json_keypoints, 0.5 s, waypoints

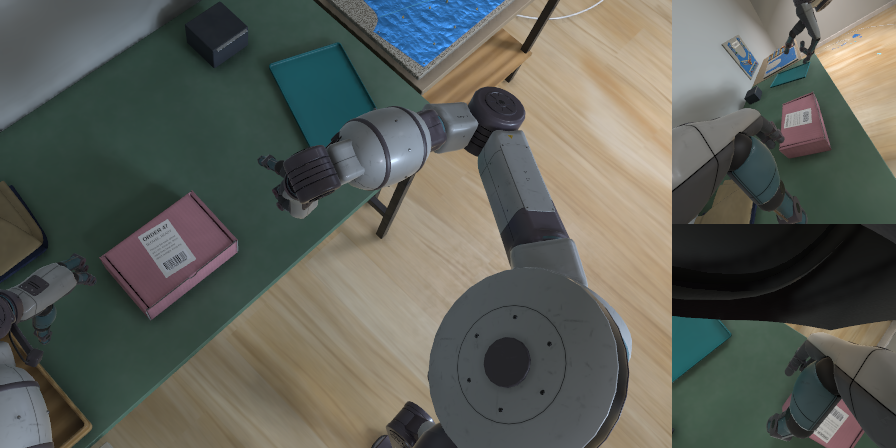R 662 -189 218, 81 -10 -58, -57 7 -82, 49, tips 21 11 153, 21 105 155, 9 55 93. L 779 271 209, 0 0 -100, -21 98 0, 111, tips 21 8 153, 30 -124 155, 5 -123 154. Base. Camera 266 327 1509, 17 -37 -91, -77 -63 11
{"right": {"points": [564.7, -176.2, 287.7, 681.5, -191.2, 246.3, 642.2, -186.2, 190.3], "thumb": [21.1, 10.9, 153.2], "index": [21.0, 105.2, 154.7], "middle": [8.8, 54.6, 93.1]}, "left": {"points": [778.7, 271.3, 329.0, 764.6, 335.3, 209.0, 792.7, 207.5, 208.9], "thumb": [21.4, 7.8, 153.2], "index": [30.1, -123.7, 154.9], "middle": [5.4, -123.3, 154.4]}, "base": [0.0, 0.0, 0.000]}

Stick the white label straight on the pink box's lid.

{"done": true}
